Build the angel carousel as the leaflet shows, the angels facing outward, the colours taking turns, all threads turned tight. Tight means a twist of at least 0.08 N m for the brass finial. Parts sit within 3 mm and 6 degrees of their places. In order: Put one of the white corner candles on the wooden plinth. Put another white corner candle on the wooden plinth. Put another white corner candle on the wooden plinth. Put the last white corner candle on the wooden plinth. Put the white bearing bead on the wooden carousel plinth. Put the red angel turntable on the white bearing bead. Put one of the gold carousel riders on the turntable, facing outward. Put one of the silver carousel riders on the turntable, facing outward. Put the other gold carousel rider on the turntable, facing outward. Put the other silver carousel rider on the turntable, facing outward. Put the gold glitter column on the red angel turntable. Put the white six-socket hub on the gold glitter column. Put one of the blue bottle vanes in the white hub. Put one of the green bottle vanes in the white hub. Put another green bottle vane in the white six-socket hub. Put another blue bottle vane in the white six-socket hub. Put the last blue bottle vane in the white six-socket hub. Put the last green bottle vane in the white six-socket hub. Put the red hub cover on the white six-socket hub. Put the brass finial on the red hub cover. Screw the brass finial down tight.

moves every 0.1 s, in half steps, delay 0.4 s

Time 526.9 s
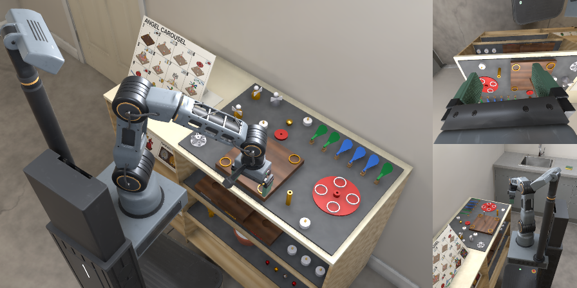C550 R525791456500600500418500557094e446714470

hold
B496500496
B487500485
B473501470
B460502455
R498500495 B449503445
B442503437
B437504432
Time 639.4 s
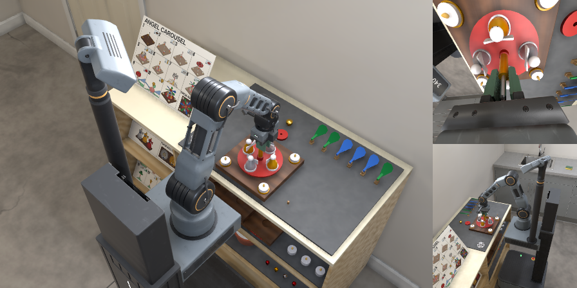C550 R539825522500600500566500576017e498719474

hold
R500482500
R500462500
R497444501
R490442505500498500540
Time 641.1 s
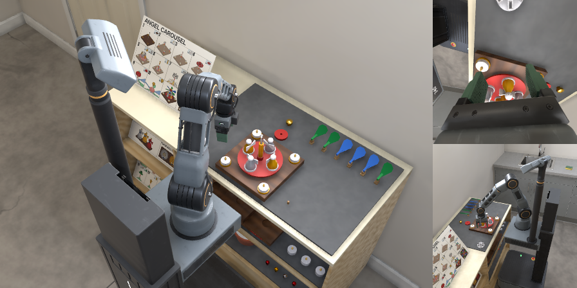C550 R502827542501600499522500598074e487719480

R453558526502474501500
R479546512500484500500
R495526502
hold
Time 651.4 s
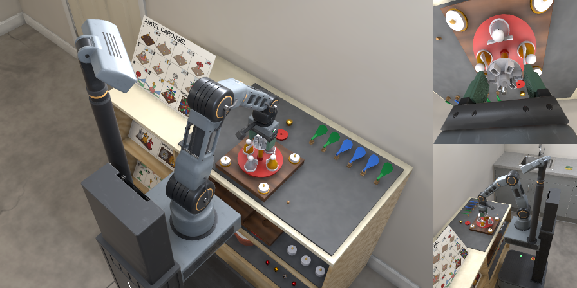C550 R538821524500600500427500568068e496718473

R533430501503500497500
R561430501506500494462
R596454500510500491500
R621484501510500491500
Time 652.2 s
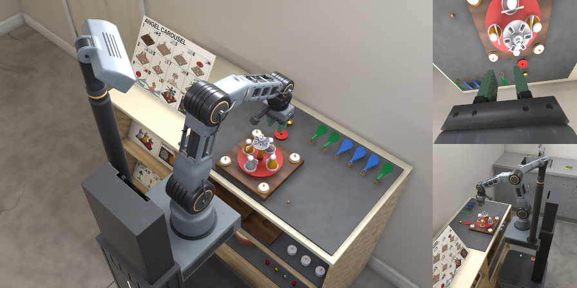C550 R553801525505600506427500568028e494717467

R631534502513500488500
R623552501513500488500
R612576502511500487500
R599592502510500489500
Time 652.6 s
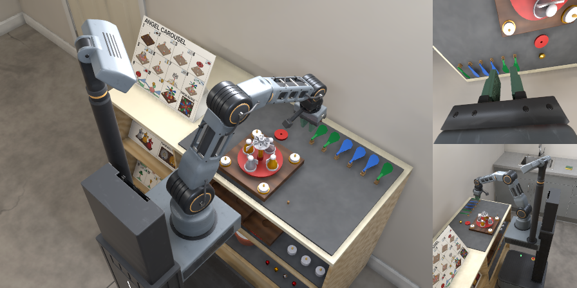C550 R581801525511599513427500568022e508722473

R587604501512500490500
R578610500512500490500
R568606501510500489500
R559596502508502490500
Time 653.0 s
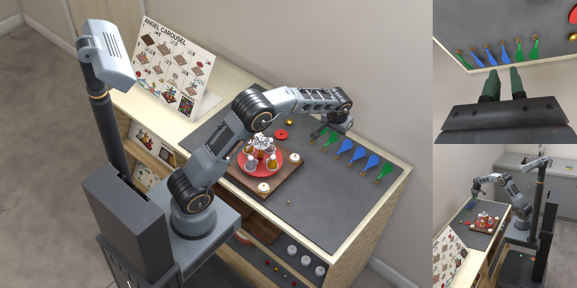C550 R606813525519596521426500568022e525734477

R541572504507502492500
R523550506
R509526505
R503510503501500498500
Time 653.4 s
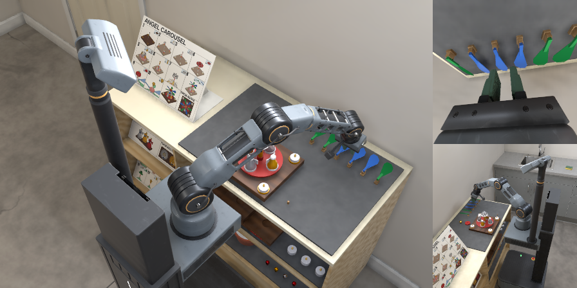C550 R622834525525593528426499568022e539750479

hold
hold
hold
R499510497
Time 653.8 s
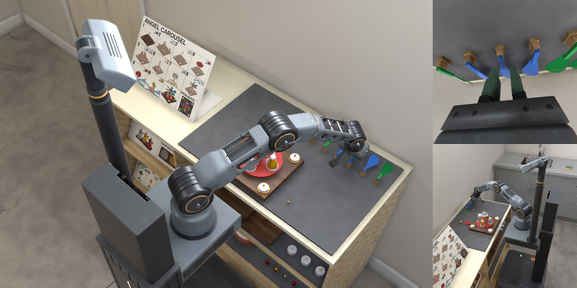C550 R626843526527591530427500568022e544759480

R499518497
R502522501
R505516504
R503508503
hold
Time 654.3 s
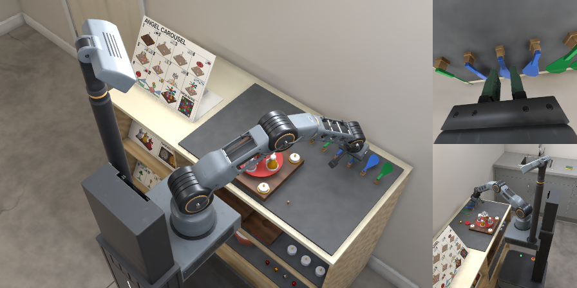C550 R626844526528591530427500568022e544759480

R500500500
R500500500500500500485
hold
hold
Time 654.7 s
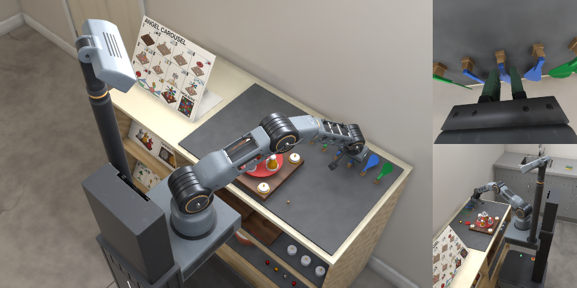C550 R627847527528591530427500568022e545762481

hold
hold
hold
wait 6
R500500500500500500497
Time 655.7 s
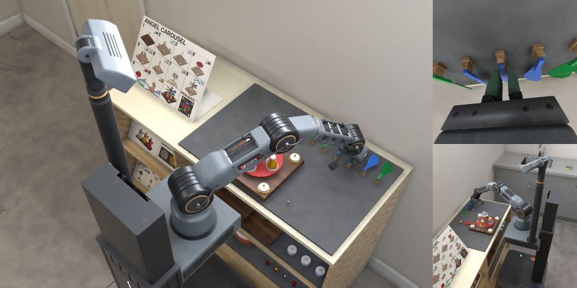C550 R627847527528591530427500568009e545762481

hold
hold
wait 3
R498486499
R498470499
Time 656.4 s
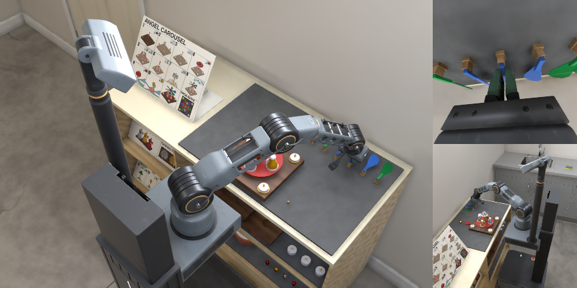C550 R627847526528591530427500568007e545762481

R494456498
R488454498
R468456499500504500500
R446460502500510500500
R418460505500516500500
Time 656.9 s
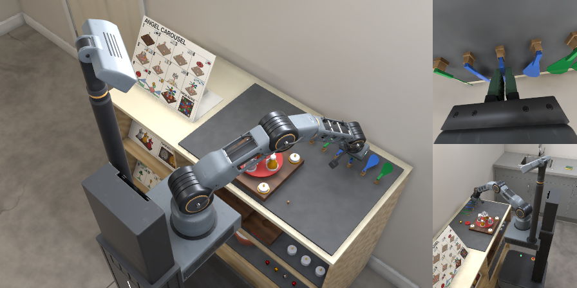C550 R627843526528591530427500568007e544760481

R398460506501520498500
R385458506501520498500
R382456504501522498500
R383456507503522499500
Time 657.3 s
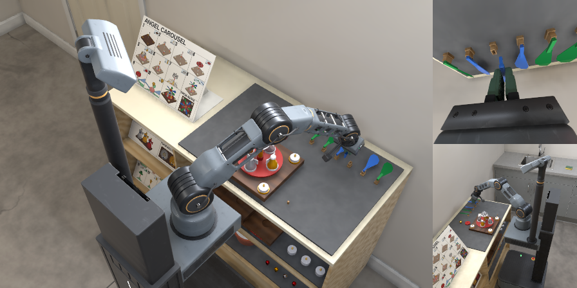C550 R618834526530591529430500571007e538750480

R383456507503522499500
R381456506501522498500
R381456506500522500500
R381458506500522500500
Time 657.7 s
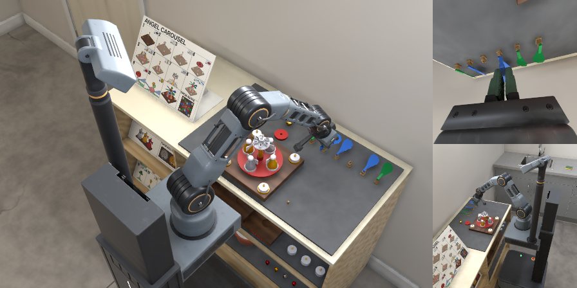C550 R595825527535590525442500581007e522732478

R383458505501522498500
R392460504501520498500
R407466505501518498500
R437484505500512500500
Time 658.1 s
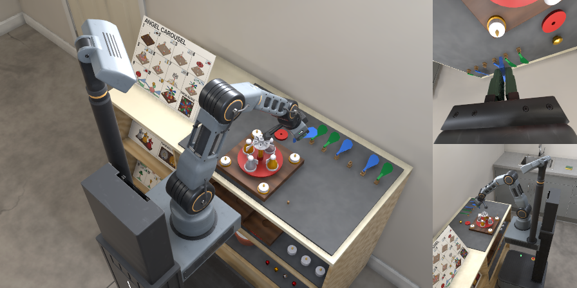C550 R570816528540589520455500589007e503721474

R464500504500508500500
R487506502
hold
hold
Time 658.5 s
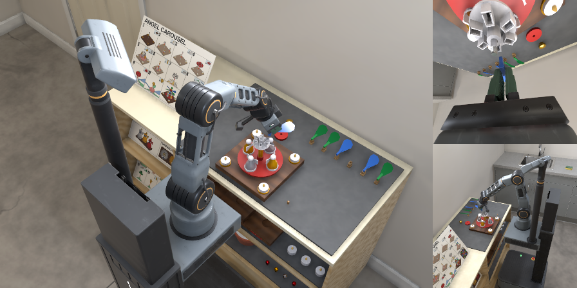C550 R549809529544589515468500595007e489715466

hold
hold
hold
hold
R509502493502500501500
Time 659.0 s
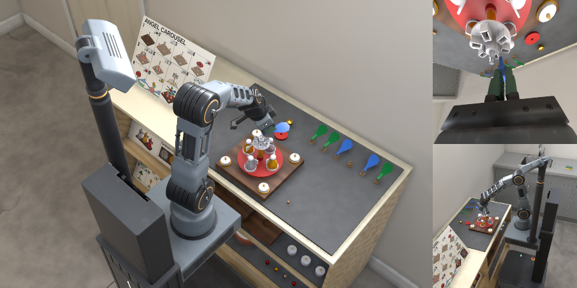C550 R546809529544589514470500595007e487715465

R515504486504498501500
R513506488
R506506496
R500508500
R500508500
R501510498
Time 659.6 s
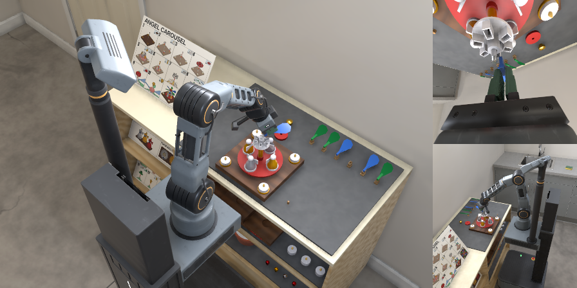C550 R548810528544589515469499595007e487715464

R500512500
hold
hold
hold
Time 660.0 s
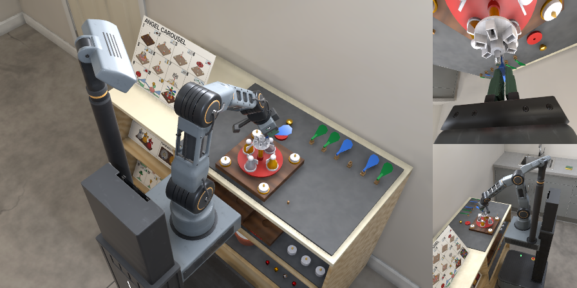C550 R548811527543589516469498595007e488715465

hold
R500508500
R500514500
R498512499
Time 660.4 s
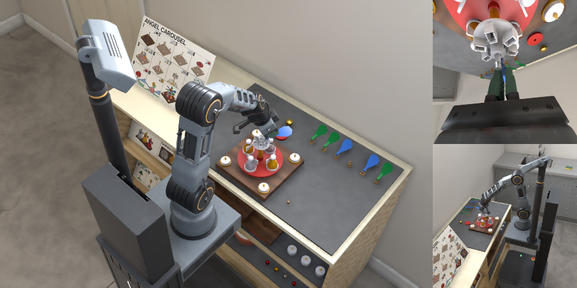C550 R548813527544589516469498595007e488715466

hold
hold
hold
R500500500500500500508
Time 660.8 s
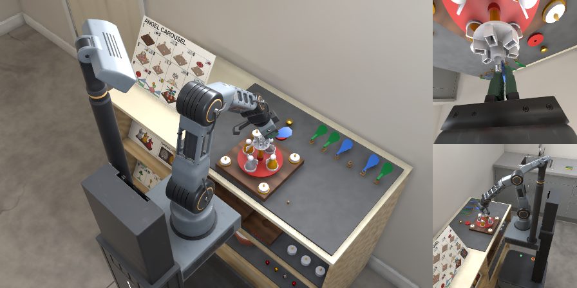C550 R548814527544589516469498595007e489716467

hold
hold
hold
hold
R500500500
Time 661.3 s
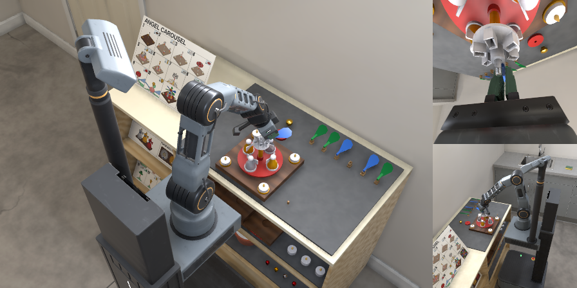C550 R548815527544589516469498595007e489716467

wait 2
R495486507500500500507
R491472520500498500500
R474478554499494502500
R457496591497490501500
R447506617497488501500
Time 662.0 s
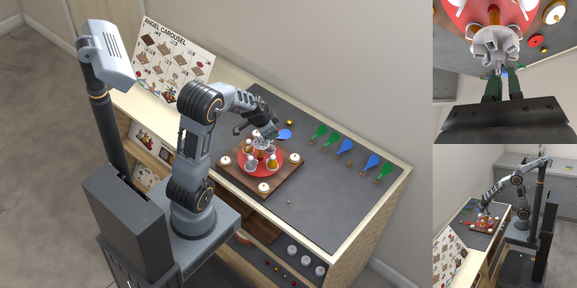C550 R548815527544589516469498595015e489716467

R447508625499486502500
R460514630499484502500
R483524632499482502500
R522538623499482502500
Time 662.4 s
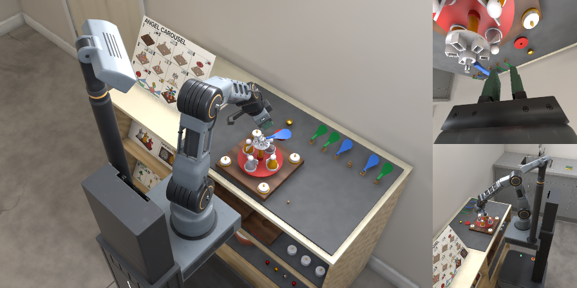C550 R542812541542589517464499593022e489716470

R557548608501482503500
R590556587501484503500
R607558568500484500500
R619558541500484500500
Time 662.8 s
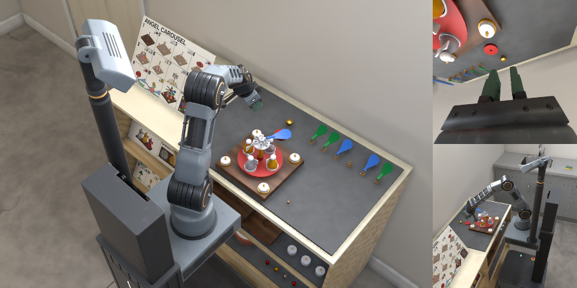C550 R535815568539590520454500589022e491723488

R623556512499482502500
R621548471499482502500
R613540434500482500500
R598528403500484500500
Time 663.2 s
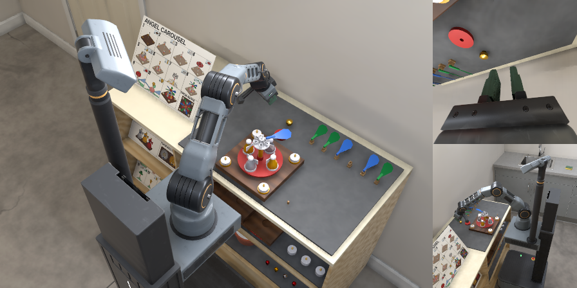C550 R553827585536590524444500583022e502739504

R584522390500486500500
R573516392500488500500
R562518403500490500500
R546520438498492499500
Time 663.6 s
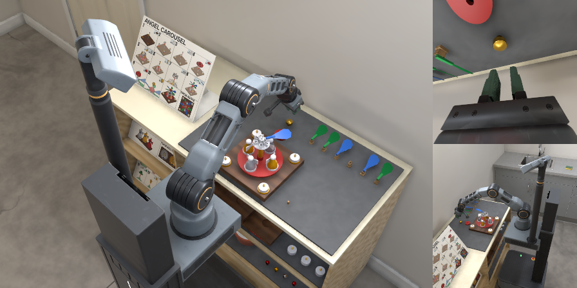C550 R577836577531591527434500575022e516749506

R528524470498494499500
R513518494
hold
R500500500
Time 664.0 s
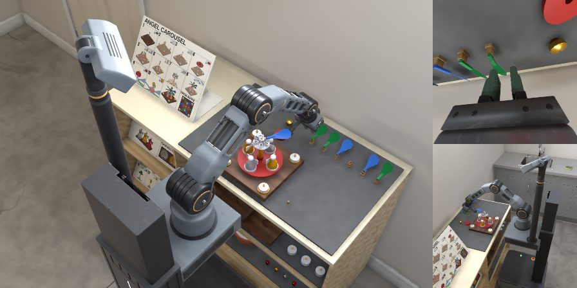C550 R591840557529591530428500570022e525746495

hold
hold
hold
R501508503499500502500
R502516505
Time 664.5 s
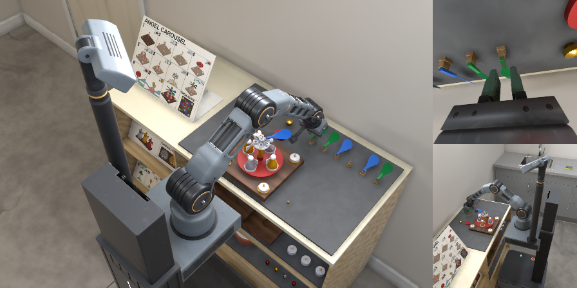C550 R594843555528591530427501568022e528748494

R502520505
R503516503
R503510503
hold
hold
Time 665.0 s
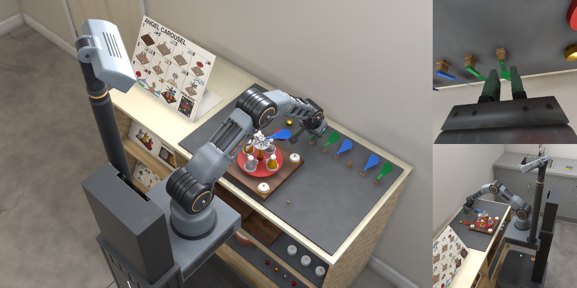C550 R594845555527592529427500568022e529750495

R498498499500500500484
hold
R500500500
hold
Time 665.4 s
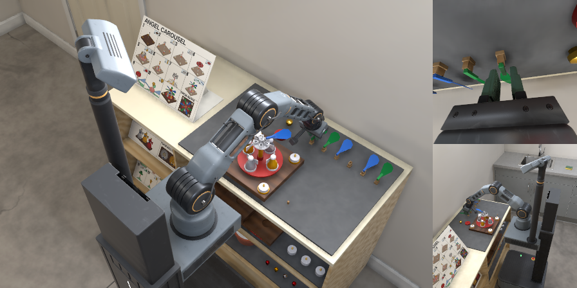C550 R595847556527592529427500568022e529752496

hold
hold
hold
hold
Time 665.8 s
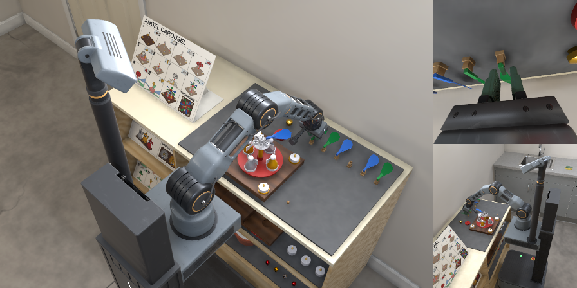C550 R594847556527592529427500568018e529751496

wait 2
R498484499
R499466497
R498454493
R502452488500496500500
R509446476502480501500
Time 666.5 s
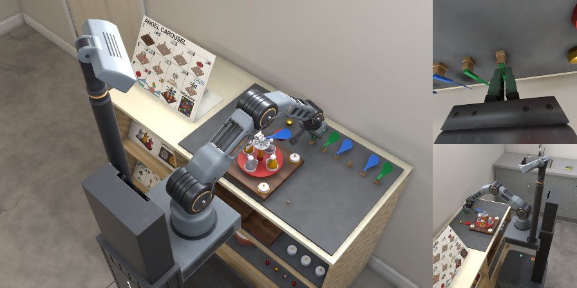C550 R595847556527592529427500568007e529752496

R515440457502462501500
R524432432502444501500
R526424416500430500500
R513420405502418501500
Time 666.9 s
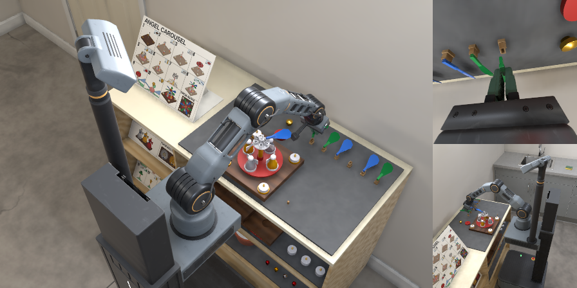C550 R595837554527592530425500566007e527747493

R491424399502410501500
R455440401502406501500
R420458408502406501500
R393476419501412503500
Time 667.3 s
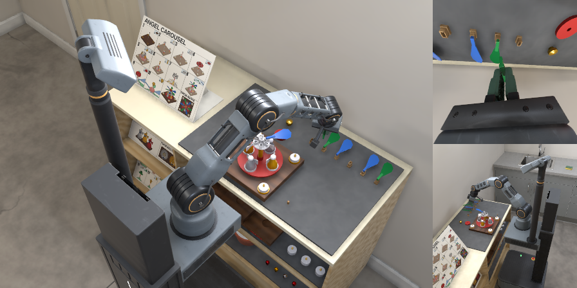C550 R599823540512591539404500529007e528740483

R382488426501418503500
R377494428499422502500
R374494430499420502500
R372494442499416504500
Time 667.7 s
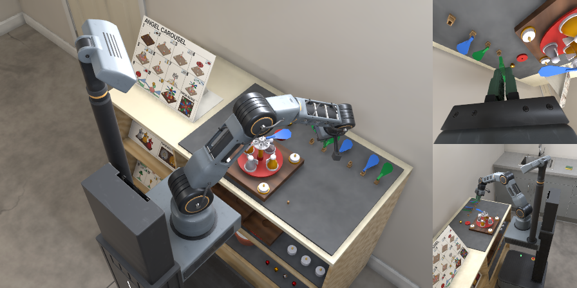C550 R588811520485590540406501465007e525732471

R372494461499412504500
R378492503499410504500
R390492546499410504500
R411494572497420501500
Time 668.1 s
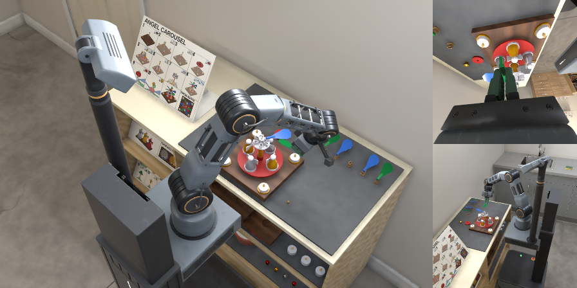C550 R563809505466590527440501420007e513723465

R429496574499432502500
R453502555499452502500
R473512533499470502500
R488512515500486500500
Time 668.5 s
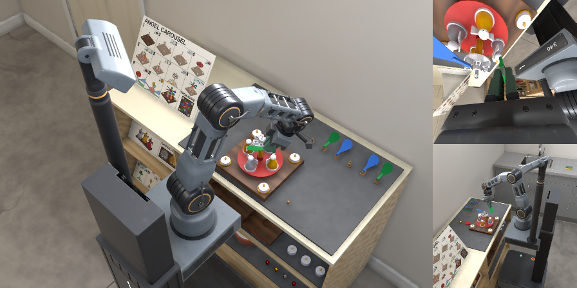C550 R539808508455590501499500400007e502719466

R496504505500496500500
hold
hold
hold
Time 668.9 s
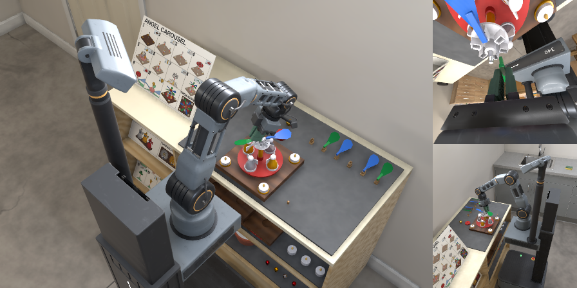C550 R530809518457589487529500404007e501720473

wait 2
R492502506499492497500
R483504511498486495500
R486506510498490495500
R495508502
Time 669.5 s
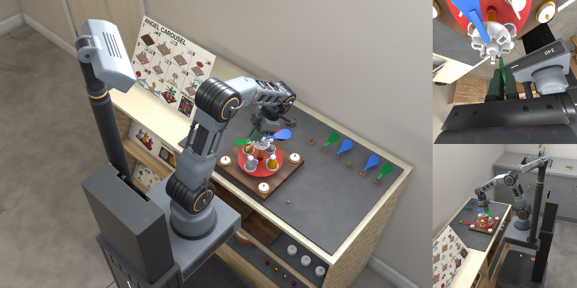C550 R530809518457589487530500404007e501720474

R500508500
R500508500
R498510499
R500512500
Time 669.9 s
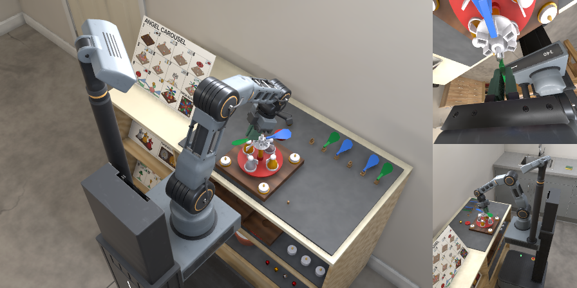C550 R527810520460590483536498407007e500720475

R500508500
hold
hold
hold
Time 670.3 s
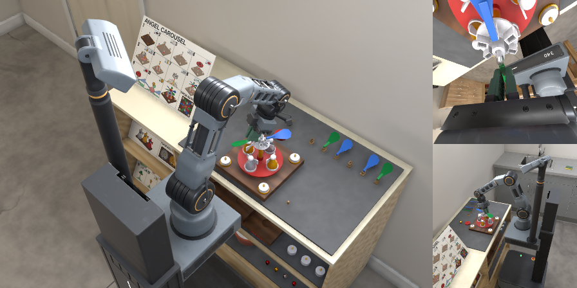C550 R527812520460590483535498407007e500720476

R501508503501504498500
R501514504501510498500
R501514504
R501506503500504500500
R502500501
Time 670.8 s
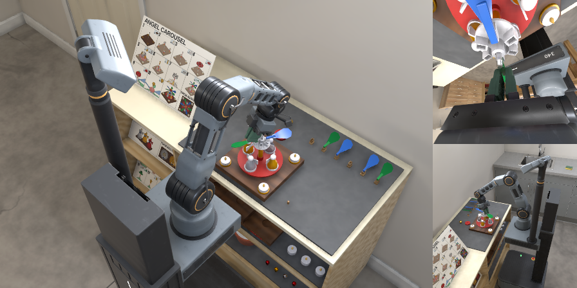C550 R527812520460590483535498407007e500721476

hold
hold
R502500501500500500508
hold
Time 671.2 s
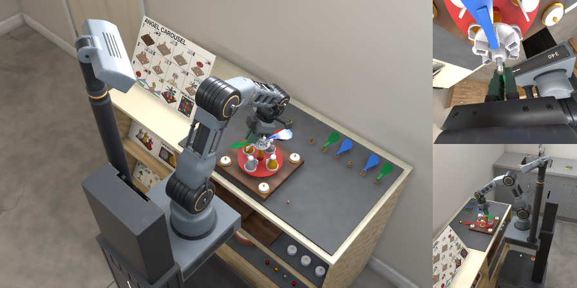C550 R527815520460590485531498405007e501721477

hold
hold
hold
hold
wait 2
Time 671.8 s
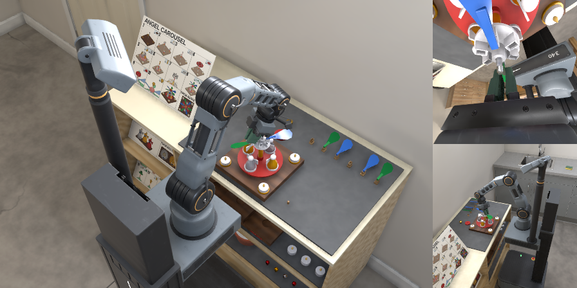C550 R527815520459590485531498405012e501721477

R503484492500504500507
R506474479500512500500
R519484447501534498500
R537504420501558498500
R574520424500574500500
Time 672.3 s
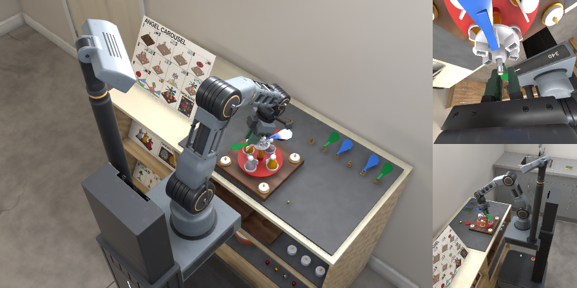C550 R527814520459590485530498405015e501721477

R606530447500582500500
R628536469500582500500
R633536478499580497500
R636534483499578497500
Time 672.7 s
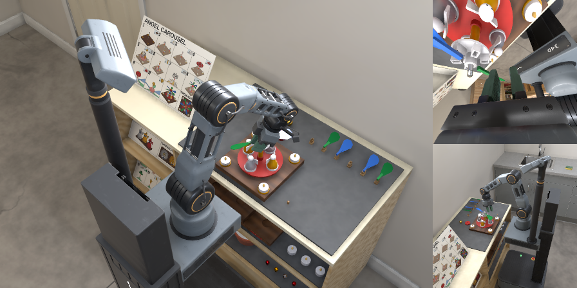C550 R533812508458591498501498400022e499718469

R640536484499580497500
R640536482499580497500
R640536482499580497500
R641536487499580496500
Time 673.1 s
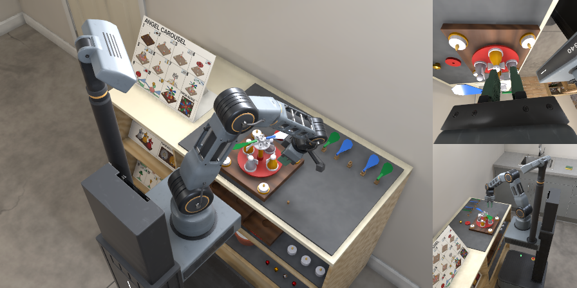C550 R559819502463591522446498416022e512723466

R643536492499580496500
R643536498499580497500
R644536507499580497500
R643534517499582497500
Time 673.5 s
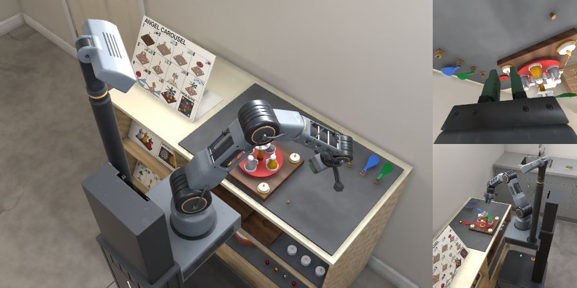C550 R588826498481591537409498459022e528732464

R639532526499580497500
R630530529499574497500
R615530528499566497500
R581528523499548496500
